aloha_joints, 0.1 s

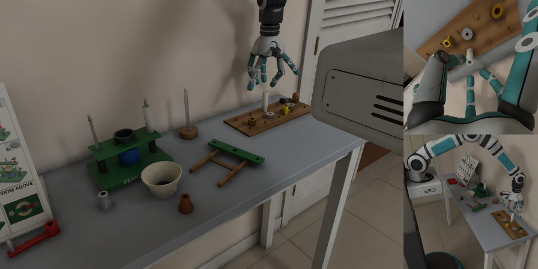R joints 20 56 81 0 43 -24, 640 -214 969, 0 1 -100, 100 6 0, 40, tips 0 -28 146, 113 -36 129, 17 23 146, -17 22 146, -112 -37 129. Torso joints 863. Base. Camera -6 458 1288, 74 -46 -49, -55 -83 -4
[0.355, 0.981, 1.419, 0.005, 0.745, -0.423, 0.25, 0.000, -0.028, 0.146, 0.113, -0.036, 0.129, 0.017, 0.023, 0.146, -0.017, 0.022, 0.146, -0.112, -0.037, 0.129, 0.863, 0.000, 0.000, 0.000]

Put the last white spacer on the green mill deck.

[0.361, 1.017, 1.399, 0.000, 0.724, -0.425, 0.25, 0.000, -0.029, 0.146, 0.112, -0.037, 0.130, 0.017, 0.023, 0.146, -0.017, 0.022, 0.146, -0.113, -0.037, 0.129, 0.863, 0.000, 0.000, 0.000]
